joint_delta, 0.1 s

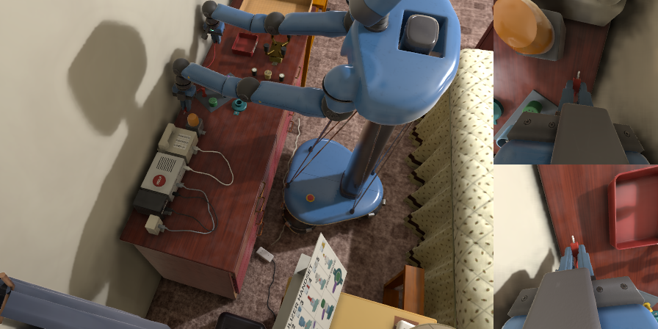R joints 5 65 29 -10 -93 83, 743 -317 61, 0 -17 -98, -100 -2 0, 13. L joints -11 67 25 -10 -94 100, 735 129 60, 0 17 -98, 100 0 0, 13. Torso joints 529. Base. Camera 109 1090 1470, 17 -46 -87, -96 -29 -3

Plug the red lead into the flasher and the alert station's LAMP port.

R499492537500472496487 L500487547499467494487 B500500500
